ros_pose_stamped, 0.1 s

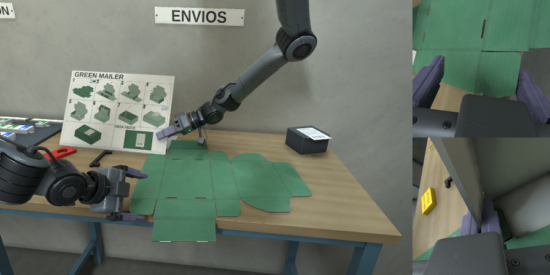R 398 -86 65, 24 88 -42, 74 -44 -50, 7. L 84 44 37, 39 -71 -58, -65 23 -72, 94. Base. Camera -491 109 435, 85 -36 -38, -38 -92 3
right_pose: {position: {x: 0.3976, y: -0.0857, z: 0.0647}, orientation: {x: -0.789, y: -0.297, z: -0.315, w: 0.437}}
right_gripper: {position: 0.0072}
left_pose: {position: {x: 0.0840, y: 0.0441, z: 0.0370}, orientation: {x: -0.418, y: 0.785, z: -0.456, w: 0.004}}
left_gripper: {position: 0.0940}
base: {forward: 0.0000, left: 0.0000, turn_left: 0.000}

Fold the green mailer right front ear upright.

right_pose: {position: {x: 0.3974, y: -0.0855, z: 0.0646}, orientation: {x: -0.788, y: -0.297, z: -0.316, w: 0.436}}
right_gripper: {position: 0.0003}
left_pose: {position: {x: 0.0847, y: 0.0437, z: 0.0371}, orientation: {x: -0.418, y: 0.785, z: -0.457, w: 0.004}}
left_gripper: {position: 0.0540}
